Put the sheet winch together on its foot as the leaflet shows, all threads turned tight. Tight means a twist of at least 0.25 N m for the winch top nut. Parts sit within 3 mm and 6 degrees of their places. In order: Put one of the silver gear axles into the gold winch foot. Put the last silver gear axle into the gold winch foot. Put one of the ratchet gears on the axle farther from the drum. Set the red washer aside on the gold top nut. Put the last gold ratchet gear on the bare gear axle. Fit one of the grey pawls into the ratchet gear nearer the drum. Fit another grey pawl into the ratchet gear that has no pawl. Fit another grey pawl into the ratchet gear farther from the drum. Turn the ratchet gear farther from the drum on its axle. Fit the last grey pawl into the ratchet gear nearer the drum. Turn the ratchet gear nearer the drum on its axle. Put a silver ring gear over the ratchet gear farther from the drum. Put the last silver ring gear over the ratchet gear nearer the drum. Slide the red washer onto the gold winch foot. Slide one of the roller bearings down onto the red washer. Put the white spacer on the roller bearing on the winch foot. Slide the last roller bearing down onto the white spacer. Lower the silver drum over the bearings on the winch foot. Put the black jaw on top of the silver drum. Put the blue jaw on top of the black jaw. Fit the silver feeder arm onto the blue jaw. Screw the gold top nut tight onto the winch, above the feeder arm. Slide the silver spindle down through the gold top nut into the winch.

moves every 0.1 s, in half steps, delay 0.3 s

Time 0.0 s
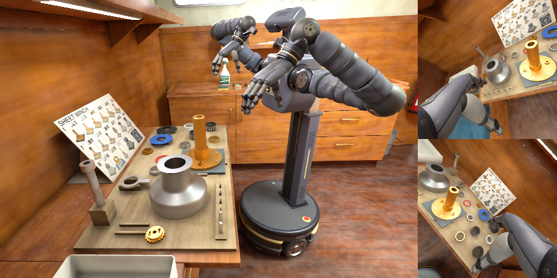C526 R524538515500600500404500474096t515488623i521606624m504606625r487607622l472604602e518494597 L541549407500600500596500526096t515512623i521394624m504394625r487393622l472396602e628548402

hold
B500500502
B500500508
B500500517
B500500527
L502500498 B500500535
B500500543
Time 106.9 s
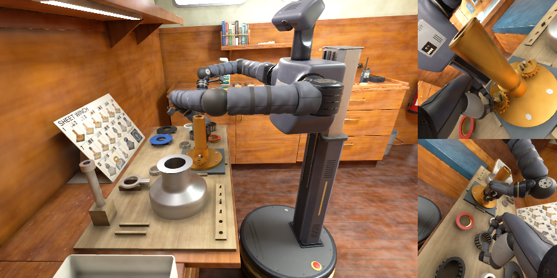C526 R493593525500600500478500402011t518528607i518565608m506543574r490540566l479539560e552545604 L492606471507600502406506534002t515466625i516442626m507456566r490458559l479459554e506547418

hold
hold
hold
L500502498
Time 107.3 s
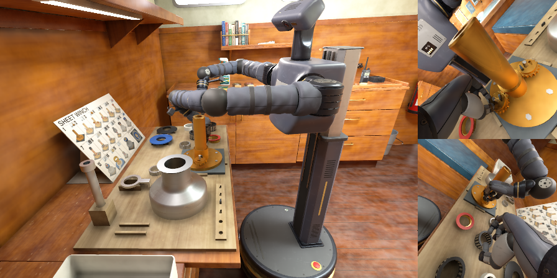C526 R493593525500600500478500402011t518528607i518565608m506543574r490540566l479539560e552545604 L492606471507600502406506534003t514467625i516442625m507456566r490458559l479459554e506547418

L500498498
L500492500
L500494500
Lt502493498i501506498
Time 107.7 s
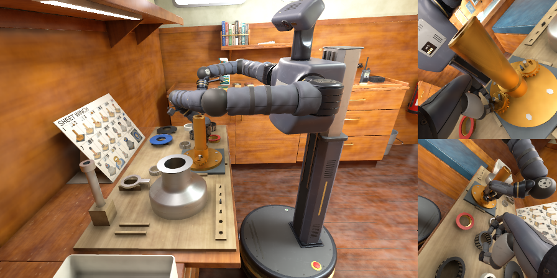C526 R493593525500600500478500402011t518528607i518565608m506543574r490540566l479539560e552545604 L492606471507600502406506534003t514467625i516442625m507456566r490458559l479459554e506547417

hold
hold
hold
hold
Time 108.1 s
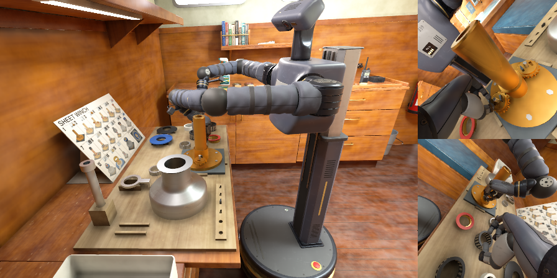C526 R492593525500600500478500402011t518528607i518565608m506543574r490540566l479539560e552545604 L492605471507600502406506534003t515467625i516442625m507456566r490458559l479459554e506547417

hold
L505500497507504511500
L507500495512510518500
L505500495508508513500
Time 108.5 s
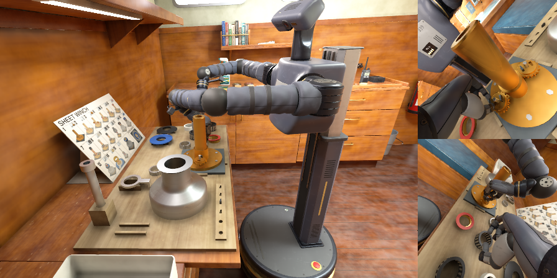C526 R492593525500600500478500402011t518528607i518565608m506543574r490540566l479539560e552545604 L492605471507600502406506534003t515467625i516442625m507456566r490458559l479459554e506547417

hold
L500504500
L500506502
L500506500
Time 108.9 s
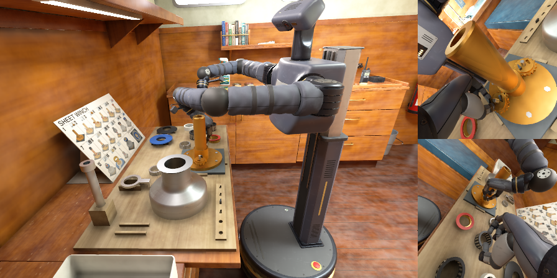C526 R493593525500600500478500402011t518528607i518565608m506543574r490540566l479539560e552545604 L493606470498600507408495538003t515467625i516442625m507456566r490458559l479459554e506545412

L500506498
L500506498
L500506500
hold
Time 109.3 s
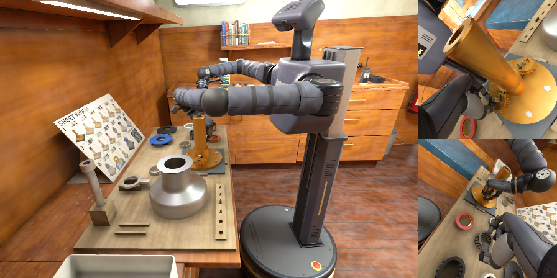C526 R493593525500600500478500402011t518528607i518565608m506543574r490540566l479539560e552545604 L492606471498600507408496538003t515467625i516442625m507456566r490458559l479459554e506546412

L500502500
hold
hold
L500498500
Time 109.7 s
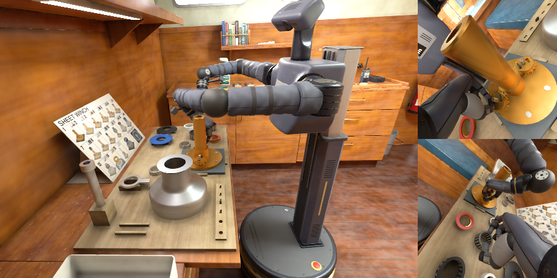C526 R493593525500600500478500402011t518528607i518565608m506543574r490540566l479539560e552545604 L492607471498600507408496538003t515467625i516442625m507456566r490458559l479459554e506546412

L500492500
hold
hold
hold
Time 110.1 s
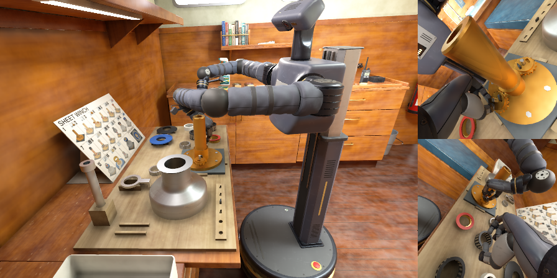C526 R492594525500600500478500402011t518528607i518565608m506543574r490540566l479539560e552545604 L492607471498600507408496538003t515467625i516442625m507456566r490458559l479459554e506546412

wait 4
L498500498510506499500
L496500497518510499500
L496502497514508500500
L500502498
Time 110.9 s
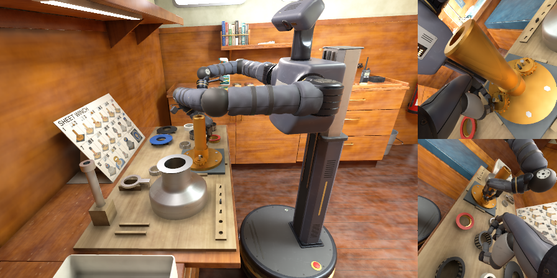C526 R492593525500600500478500402011t518528607i518565608m506543574r490540566l479539560e552545604 L492606471499600510408495540003t515467625i516442625m507456566r490458559l479459554e506546411

L502504500
L502506500
L500506500
L500506498
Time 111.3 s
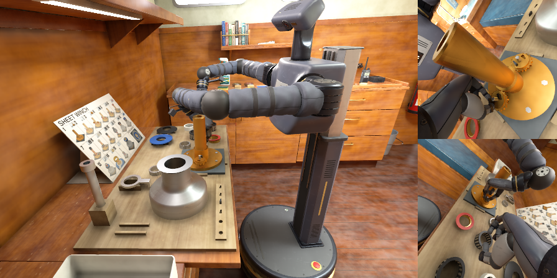C526 R492593525500600500478500402011t518528607i518565608m506543574r490540566l479539560e552545604 L492606471499599516410492542003t515467625i516442625m507456566r490458559l479459554e506547409

L500504500
hold
hold
hold
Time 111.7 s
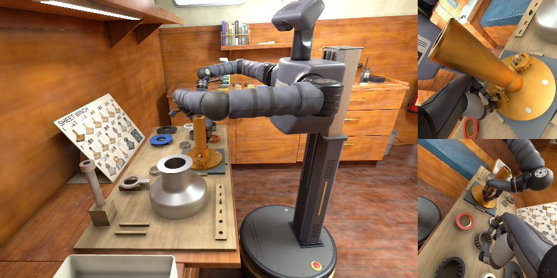C526 R493593525500600500478500402011t518528607i518565608m506543574r490540566l479539560e552545604 L492607471499599516410492542003t515467625i516442625m507456566r490458559l479459554e506548409

Rt500499501i500502502
Rt500493509i498509511
Rt501479517i497524517
Rt500470516i498532513
Rt500470508i500526505
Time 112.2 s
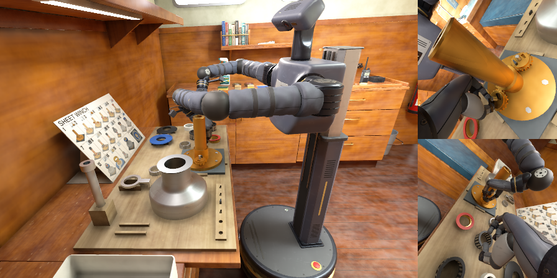C526 R493593525500600500478500402012t518528608i518567609m506543574r490540566l479539560e552545604 L492607471499599516410493542003t515467625i516442625m507456566r490458559l479459554e506548409

Rt498480500
Rt497489498i500507499
hold
hold
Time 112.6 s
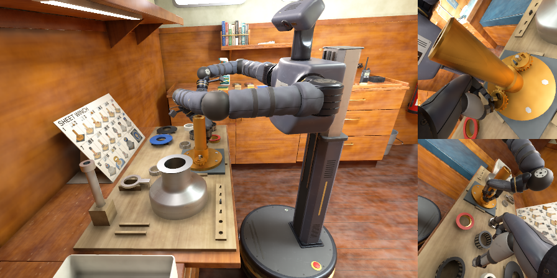C526 R493593525500600500478500402065t518492625i515602625m506543574r490540566l479539560e552545604 L492607471499599516410493542003t515467625i516442625m507456566r490458559l479459554e506548409

Rt499510501i500491501 Lt500496499i500503499
Rt500515501i500488501 L500500500t500499500i500501500
Rt500514501i500488500 Lt500502500i500498500
L500496500t500503500i500497500
Ri500492499e500498500 L502486498498494502500t500504500i499496500e500482498
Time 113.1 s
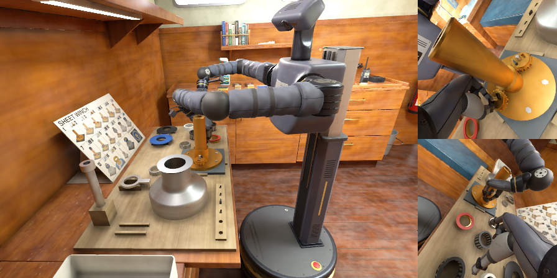C526 R493593525500600500478500402064t515492624i515598626m506543574r490540566l479539560e552545604 L492607471499599516410493542003t515467625i516442625m507456566r490458559l479459554e506548409

R501500496t500502498i500494500 L508474497493488507500t500507500i499492500m500500502r500500502l500501501
R499504478498508498500t500503499i500494500 L529468492490474515500i499492500m500499503r500502503l500502503
R496510453497518494500t500505500 L553468485487458520500m500499504r500502503l500501504
R493516418497528490500t500505500 L572474462489444523500i500497500m500499503r500501503l501501504
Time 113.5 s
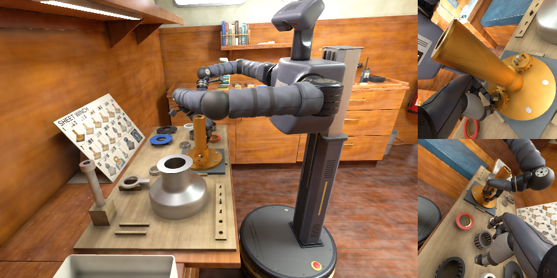C526 R492593525500600500478500402046t515504625i515586625m506543574r490540566l479539560e552544604 L492605470498599514409492540009t515471625i515439625m507456566r490458559l479459554e506544408

R491520394496538487500i500496500e427488460 L580482434493438521500e529464393
R488524379494544487500t500507500i500492500m500500498r500500498l500500498e416486448 L565492408500432512500m500500502r500500502e546474369
R489524377493544489500t500501500i500499500m500500501r500499500l501500500e414490438 L542500389505430505500r500500502l500500501e567488350
R491524378491544489500i500503500r500500501e413500429 L519508377508432497500e583512352
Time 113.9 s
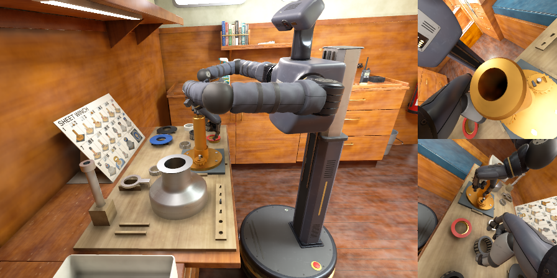C526 R491596513506600498463500407039t515509624i515583625m506543574r490540566l479539560e541543598 L504599465480598502403480510018t515476625i515431625m507455570r490460563l479461558e510537392

R490526382489544488500t500499500r500500501l500500501e418508422 L503514373509434491500m500501501e598522360
R494526386489540490500e427520417 L495522374510436487500e606530377
R500528399489534492500e438528425 L491524374510436485500m500501501e614528395
R503530434491524495500 L487526375510436485500m499500502e611524416
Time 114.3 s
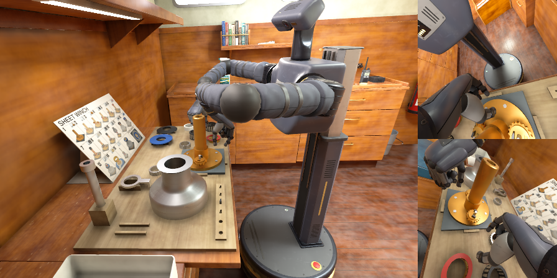C526 R490601490513599491439501421035t515512624i515580625m506543574r490540566l479539559e527542588 L511599444477597495409476467018t515476625i515431625m507455572r490460565l478461559e521536368

R502534470494512497500 L487528375508436483500
R501522492 L487530377508436483500m500500501
L486530381508436483500
L486530395508438485500
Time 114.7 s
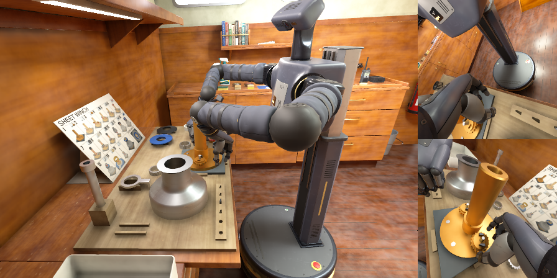C526 R489608468516597480421500439036t515512624i515582625m506543575r490540566l478539559e513549572 L509605413491600495438491422017t515476625i515431625m506456574r490460565l478461560e551543342

L489528418508444485500
L494526453506458489500
L497524481503474494500
L498514498500488498500
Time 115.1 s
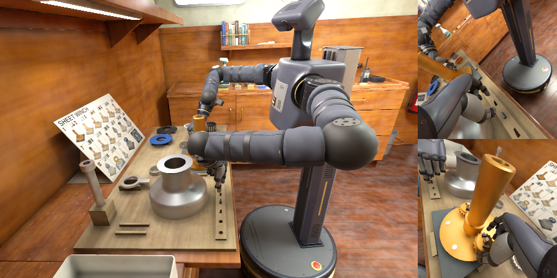C526 R489610467516597479421500439036t515512624i515582625m506543575r490540566l478539559e513550572 L507612390505600502479503402017t515476625i515431625m507456574r490460565l478461560e567548335

hold
hold
L500500500
hold
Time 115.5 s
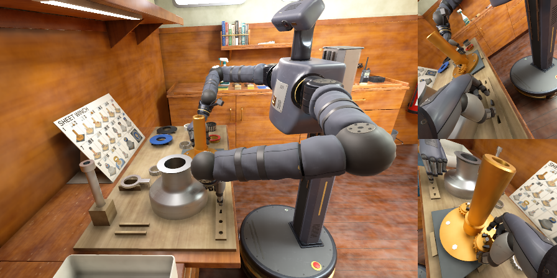C526 R489610468516597479421500439036t515512624i515582625m506543575r490540566l478539559e513550572 L506616386509599505497506400017t515476625i515431625m507456574r490460565l478461560e569549335

hold
R502502502500502498500t500506500i500495500
hold
R502502502i500495500
Rt500504500i500495500
hold
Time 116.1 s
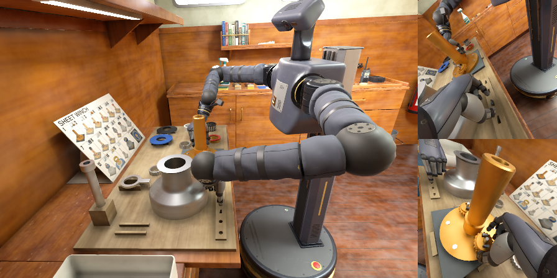C526 R490610468516596479420501440030t515516624i515578625m506543575r490540566l478539559e513550572 L506616386509599505496505400017t515476625i515431625m507456574r490460565l478461560e569549335

R500500500500502500500t500499500i500495500
R500500500500516500500
R502500500500532500500i500495500
R502500502500544500500t500503500i500498500
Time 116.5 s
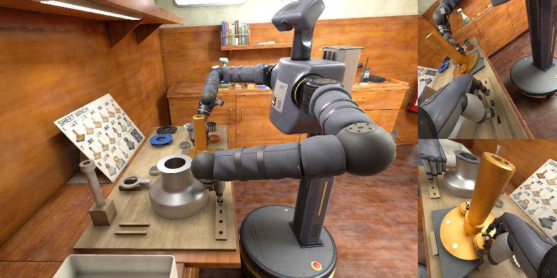C526 R490610468516596479420501440026t515517624i515574625m506543575r490540566l478539559e513550572 L506616386509599505496505400017t515476625i515431625m507456574r490460565l478461560e569549335

R504500503500552500500t500508499i500495499m500500498r500500498l501500499
R504500503500560500500t501512498i501491498m500500497r500500497l501500497e481516461
R502500500502564500500i501489498m500500497r500500497
R502502500502564500500t501512499i502488498m500500497r500500497l501500497
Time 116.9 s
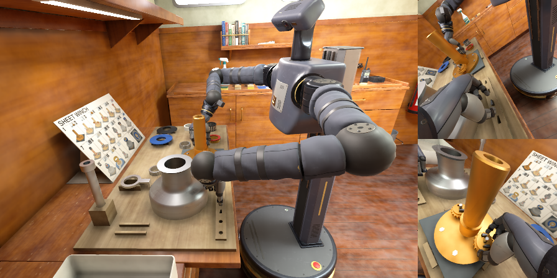C526 R490610468510596475406501467025t515517624i515572625m507543574r490540566l479539559e512554569 L506616386509599505496505400017t515476625i515431625m507456574r490460565l478461560e569549335

R504500501500564500500i501488498m500500497r500500497l501501497
R504500501500562500500i501489498m500500497r500500497e477518432
R502502500502558500500m500500497r500500497l500500498
R502502498502550500500m500500497r500500497l500500498
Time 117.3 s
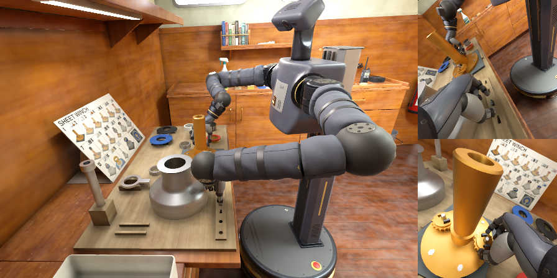C526 R490610468497596474401501513024t515519624i516571625m507543570r490540562l479539555e507558558 L506616386509599505496505400017t515476625i515431625m507456574r490460565l478461560e569549335

R502502498500540498500
R502502500500522498500t501511498m500500497r500501498l500501498
hold
hold
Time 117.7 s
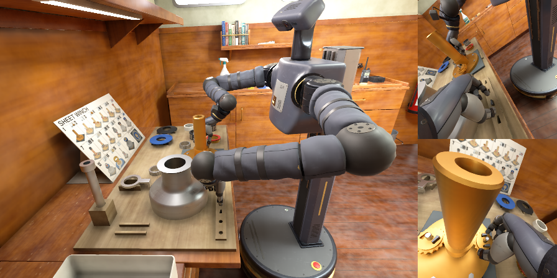C526 R490610468488597477412500548024t515519625i515571625m507544567r491540559l479540553e504562546 L506616386509599505496505400017t515476625i515431625m507456574r490460565l478461560e569549335

R500502500500500500500m500501498r499501499l500501499
hold
hold
R500502500500504500500m500501499r500501499l500501500e497488495
R500502502500508500500e495482489
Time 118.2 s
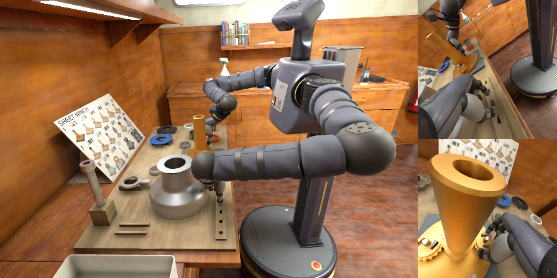C526 R490610468487597477414500551024t515519625i515572625m507544564r490541557l479541551e504563545 L506616386509599505496505400017t515476625i515431625m507456574r490460565l478461560e569549335

R500502500500510500500e493480489
R500500500500508498500t500510498i501490498r500501499e495486489
Rt500512498i501489498
R500502502500502500500t501510498i501491498
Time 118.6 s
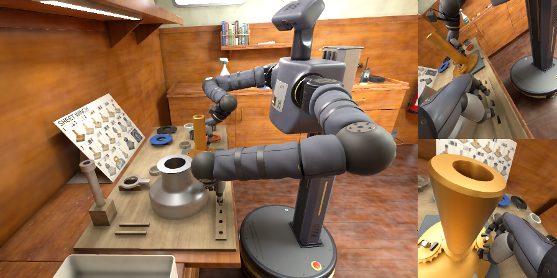C526 R490610469486596478416500555025t515518625i515571625m507545562r490542556l478542551e503560543 L506616386509599505496505400017t515476625i515431625m507456574r490460565l478461560e569548335

Rt501506499i501495499m500500501
Ri500495499m500499502r500500502l501499501
Rt500505499m500499503l501499502
R500500500r500499502
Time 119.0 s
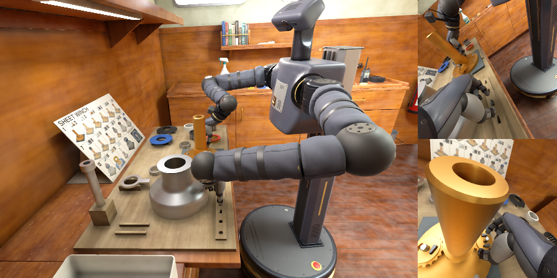C526 R490610469485597478418500557025t515518624i515571625m507545562r490543556l478542551e503559542 L506616386509599505496505400017t515476625i515431625m507456574r490460565l478461560e569549335

Rt500507499i500494499
Rt501508499i501493499
Rt500505500i500496500
Rt500502500i500499500
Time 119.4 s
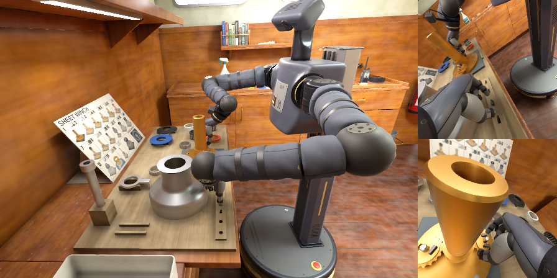C526 R490610468485597478418500557025t515518624i515571625m507544565r490542558l479541553e503559542 L506616386509599505496505400017t515476625i515431625m507456574r490460565l478461560e569549335

R500498500t500499500i500501500
Rt500498500i500502500
R500494502t500496500i500503500
R500478502500498498500t500495500i500504500e498472502
R495462507503498496500t500489500i500513500m500499504r500499502l500499502e495442505
R474452531505498493500t500485500i500518500m500500506r500499504e500416530
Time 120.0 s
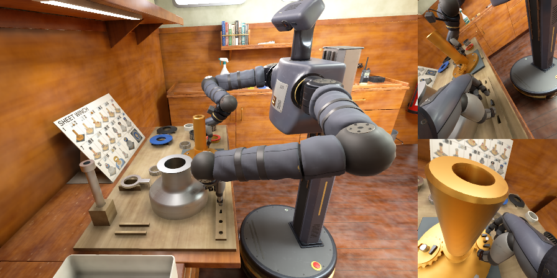C526 R490609469485597478418500557028t515516624i515574626m507544565r490542558l479541553e503559543 L506616386509599505496505400017t515476625i515431625m507456574r490460565l478461560e569549335

R452450558510500489500t500489500m500500506l501497503e512420558
R433458576511500491500m500500505l501498503e519448565 Le498498498
R424474580511500491500r500500502e523474568
R418482582513500494500r500500502l500500502e522480558
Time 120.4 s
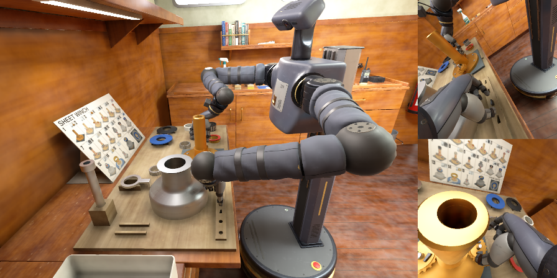C526 R485600475490598482417502556051t515501624i515591626m507544571r490541561l479540555e503544549 L506616385509599505496505400017t515476625i515431625m507456574r490460565l478461560e569549335

R420488582513502494500r500500502e521486549
R420488580513502494500r500500502l500500501e519488539
R420488580513500494500r500500502l500500501e516488530
R430490571511500495500
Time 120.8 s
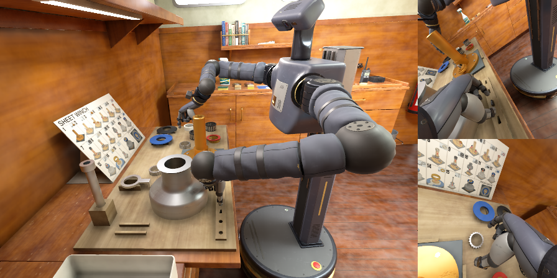C526 R468596493496600491418502557053t515500624i515593626m507544574r490541564l479538558e508539561 L506616386509599505496505400017t515476625i515431625m507456574r490460565l478461560e569548335

R443492559508500497500l500501501
R469496532506500499500
R490498511
hold
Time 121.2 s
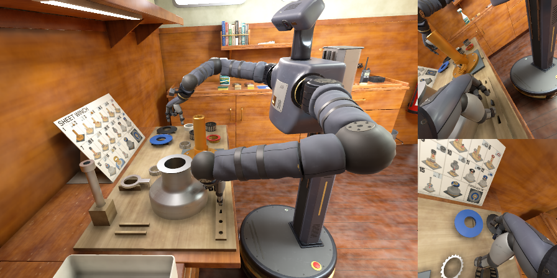C526 R454594508501600499418501557053t515500624i515593626m507544574r490541566l479538559e511538567 L506616386509599505496505400017t515476625i515431625m507456574r490460565l478461560e569548335

hold
L502506502500498500500t500494500i500503500
L502514502500496500500t500493500i500504500
L502514500500496500500i500504500
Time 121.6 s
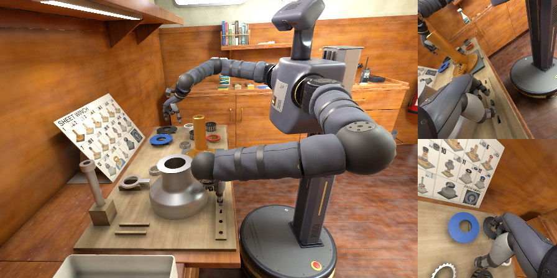C526 R452594510501600500418500557053t515500624i515593626m507544574r490541566l479539559e511538567 L506616386509599505496505400017t515476625i515431625m507456574r490460565l478461560e569548335

L500510500t500494499i500504500
L500506500t500495499i500504500
R500500500 Lt500495500i500505500
Li500505500
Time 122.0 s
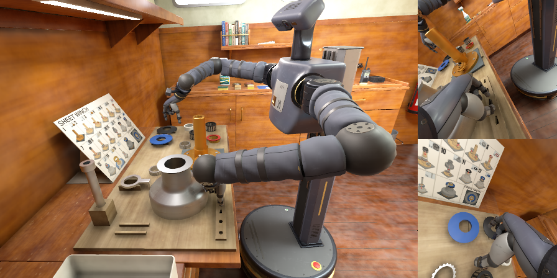C526 R452594510500600500418500557053t515500624i515593626m507544574r490541566l479539559e511538567 L506618386509599505499505400008t515469625i515435625m507456574r490460565l478461560e569549335

Lt500496500i500505500
Lt500494499i500501500
Li500504498
Lt500492498i501506498m500500497r500499498l501500497
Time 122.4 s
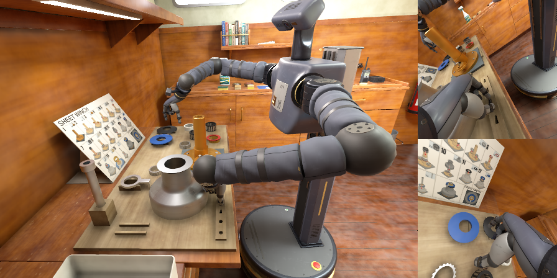C526 R452594510500600500418500557053t515500624i515593626m507544574r490541566l479539559e511538567 L506618386509600505499505400004t515467625i515440626m507456574r490460565l478461560e569549335

Lr500500497
Lm500500497
Lm500500497r500500497l500500498
Lm500500497l500500498
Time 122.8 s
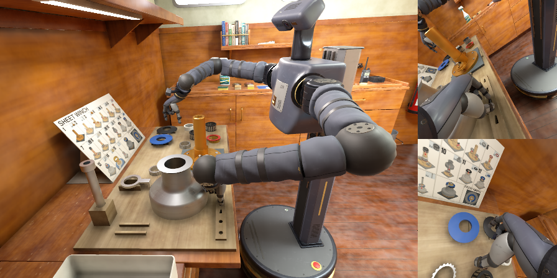C526 R452594510500600500418500557053t515500624i515593626m507544574r490541566l479539559e511538567 L506618386509600505499505400002t515466625i516441625m507456572r490460564l479461557e569549335

hold
L500500502m500500497r500499498l500499498
L500494502
L500484500
L500472500500498500500
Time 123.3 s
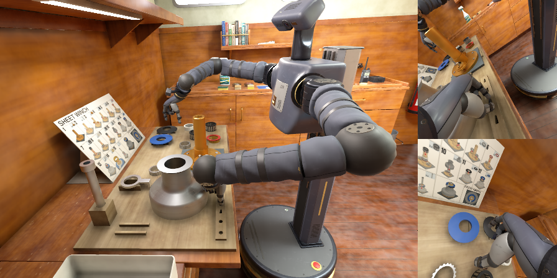C526 R452594510500600500418500557053t515500624i515593626m507544574r490541566l479539559e511538567 L506618386509600505499505400002t515466625i516441625m507456569r490460561l479461555e569549335

L501466504500494502500
L502468516499482504500
L499472534499466506500
L491472563499452508500t502492498r500499499
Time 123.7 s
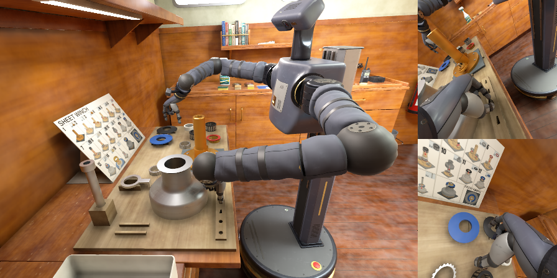C526 R452594510501600500418500557053t515500624i515593626m507544574r490541566l479539559e511538567 L506614386509600505500505400002t515465625i516441625m507456567r490459559l478460554e571548334

L484470587499444510500
L475472595501442506500
L467476592504446503500e465488507
L460478585504448501500e443480514
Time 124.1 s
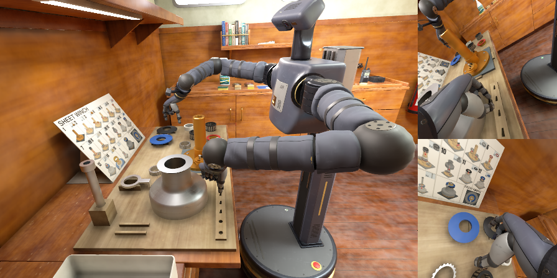C526 R452594510501600500418500557053t515500624i515593626m507544574r490541566l479539559e511538567 L505608396502600505527505404002t515465625i516440625m507456567r490459559l478460554e576547333

L456482581504450499500
L459484579505450497500
L458486581505448497500e410500534
L458486581503446496500e403508543
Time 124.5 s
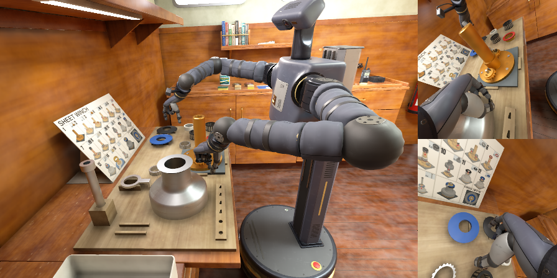C526 R452594510501600500418500557053t515500624i515593626m507544574r490541566l479539559e511538567 L498603415498600507562506421002t516465625i516440626m507456567r490458559l478460554e565544336

L469494564505452497500e420508541
L480504540505462497500
L492516517502476498500
L499528504
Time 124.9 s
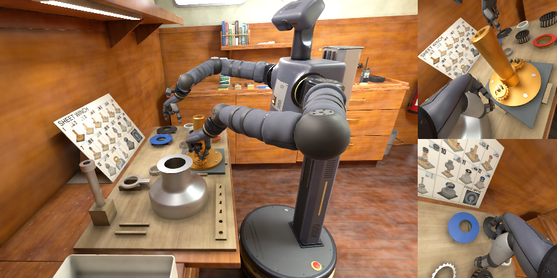C526 R452594510500600500418500557053t515500624i515593626m507544574r490541566l479539559e511538567 L489600432498600509586506449002t516465625i516440626m507456567r490458559l478460554e546544344

L502522498500498500500
hold
L500502500t500493498i501506498
hold
